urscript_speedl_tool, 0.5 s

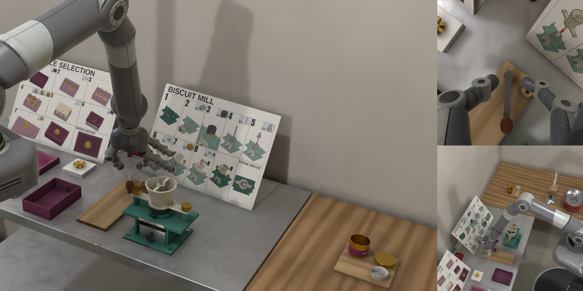R -220 997 1707, -5 92 39, 99 -1 13, 35, tips 0 -30 176, 30 125 157, 0 28 178, -30 124 157. Base. Camera 1084, 3 47 88, 100 -6 0

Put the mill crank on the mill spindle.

speedl(in_tool([-0.014, -0.003, 0.061, 0.00, 0.00, 0.00]), a=5)
rq_move(196)
set_thumb([0.000, 0.000, 0.000])
set_index([0.000, 0.000, 0.000])
set_middle([0.000, 0.000, 0.000])
set_ring([0.000, 0.000, 0.000])
set_base([0.000, 0.000, 0.000])
